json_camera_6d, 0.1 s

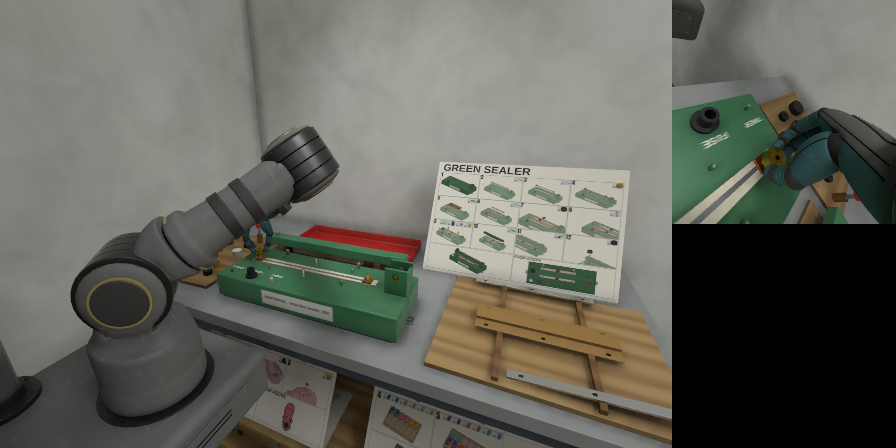R -191 59 851, 3 94 34, -99 -3 16, 17, tips 13 24 104, 20 55 106, 5 53 105. Base. Camera 437, -3 -94 -34
{"arm": {"position": [-0.191, 0.059, 0.851], "rotation": [-0.161, 0.344, -0.925, -0.987, -0.026, 0.162], "gripper": 0.017, "thumb": [0.013, 0.024, 0.104], "index": [0.020, 0.055, 0.106], "middle": [0.005, 0.053, 0.105]}, "base": [0.000, 0.000, 0.000]}

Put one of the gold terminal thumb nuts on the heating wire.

{"arm": {"position": [-0.192, 0.064, 0.853], "rotation": [-0.161, 0.344, -0.925, -0.986, -0.026, 0.162], "gripper": 0.003, "thumb": [0.014, 0.034, 0.101], "index": [0.019, 0.049, 0.104], "middle": [0.005, 0.049, 0.104]}, "base": [0.000, 0.000, 0.000]}
